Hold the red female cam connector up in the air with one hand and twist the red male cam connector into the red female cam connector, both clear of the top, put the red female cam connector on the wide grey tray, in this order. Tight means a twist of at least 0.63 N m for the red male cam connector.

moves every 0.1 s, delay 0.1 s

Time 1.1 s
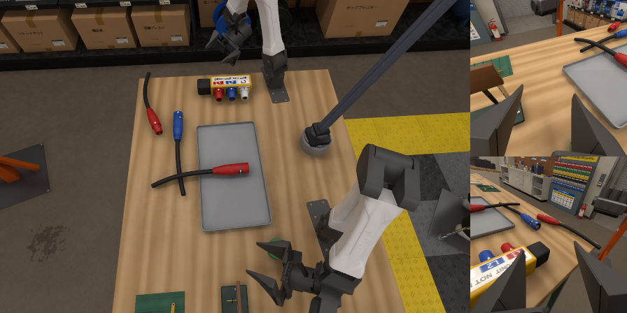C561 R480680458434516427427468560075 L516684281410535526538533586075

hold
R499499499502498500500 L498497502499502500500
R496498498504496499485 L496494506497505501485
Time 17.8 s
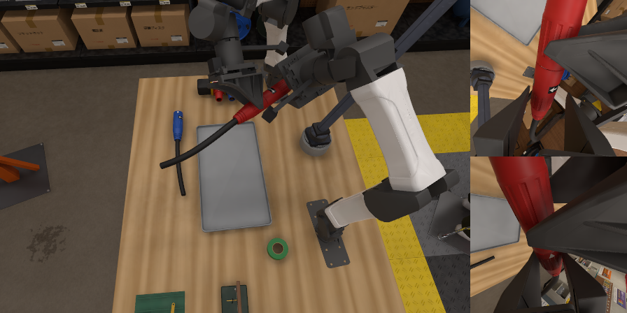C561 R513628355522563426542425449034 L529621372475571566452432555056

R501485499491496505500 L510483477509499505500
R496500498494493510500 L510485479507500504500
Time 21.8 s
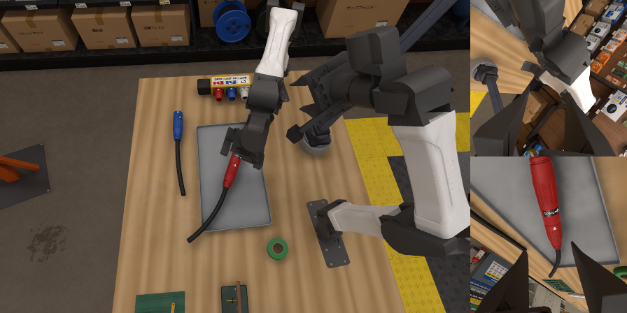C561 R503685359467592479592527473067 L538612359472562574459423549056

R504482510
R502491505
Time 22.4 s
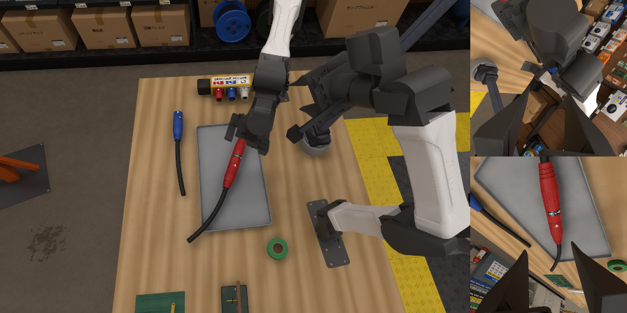C561 R505678364467592479593527473067 L538612359472562574459423549056

hold
hold
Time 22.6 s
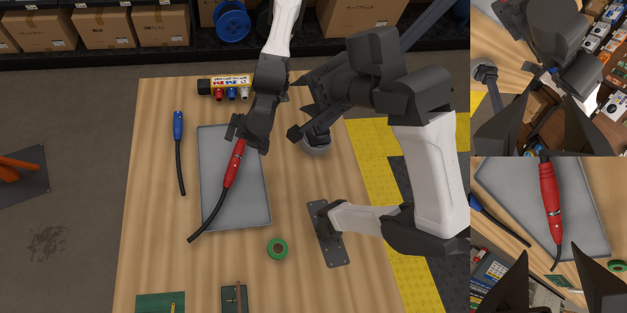C561 R505678364467592479593527473067 L538612359472562574459423549056

hold
hold
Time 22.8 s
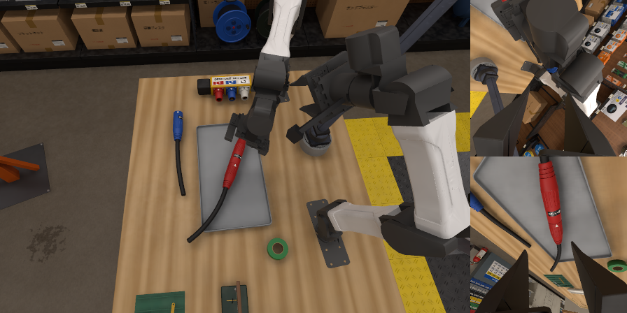C561 R505678364467592479593527473067 L538612359472562574459423549056

hold
hold
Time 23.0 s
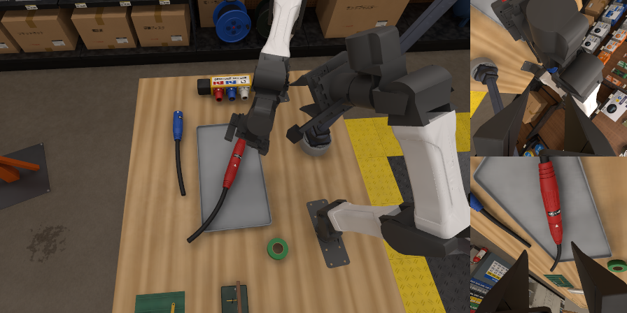C561 R505678364467592479593527473067 L538612359472562574459423549056

done
